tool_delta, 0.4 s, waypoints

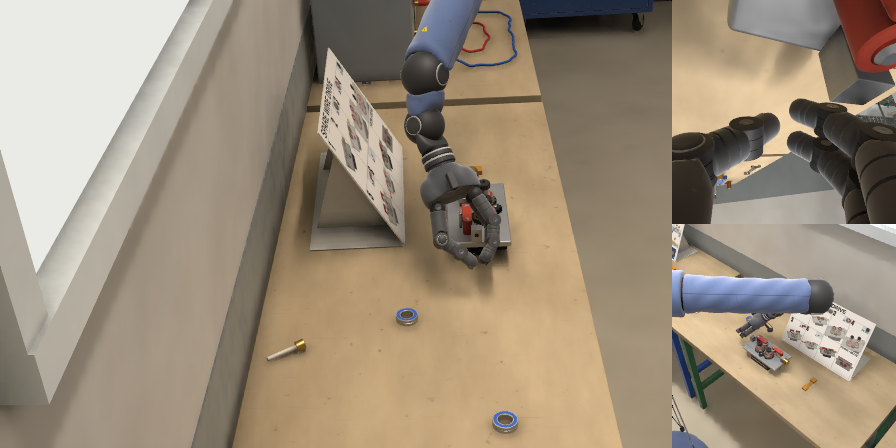R 170 1050 1567, 29 71 -65, 95 -15 26, 6, tips 0 -15 177, 15 14 178, -15 14 179. Base. Camera 1124, -4 52 85, 100 8 0

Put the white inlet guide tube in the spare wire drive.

R496500495500500500517t500488500i500511500m500511500 B500500500
